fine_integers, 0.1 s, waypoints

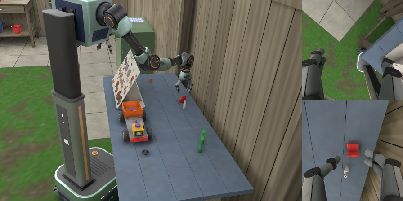R 516 -437 891, 0 0 -100, 87 -50 0, 57, tips 0 -38 145, 12 37 147, -12 37 147. L 514 335 990, 0 0 -100, 0 -100 0, 126, tips 0 75 145, 12 -74 147, -12 -74 147. Base. Camera -947 -1258 1778, 69 52 -51, 62 -79 4
51606,-43721,89081,-27162,-15769,6,5748,0,-3784,14536,1152,3668,14670,-1151,3682,14681,51448,33464,98998,-31406,18,15,12610,0,7514,14545,1152,-7406,14654,-1151,-7407,14654,0,0,0

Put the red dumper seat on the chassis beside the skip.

51710,-43741,87490,-27288,-15626,-42,5778,0,-3779,14527,1151,3703,14674,-1151,3717,14684,51479,33425,98980,-31407,17,7,12610,0,7515,14544,1151,-7410,14652,-1152,-7410,14652,26,-19,8
